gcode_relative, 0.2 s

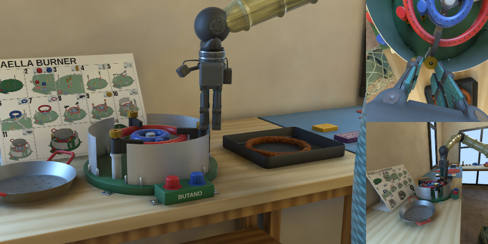R 665 0 116, 1 0 -100, 77 -63 1, 31. Base. Camera -290 748 406, 80 -55 -24, -57 -82 0

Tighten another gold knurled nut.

G91 G1 X9.4 Y-0.9 Z-0.1
M100 (base) 0.2 0.0 0.0
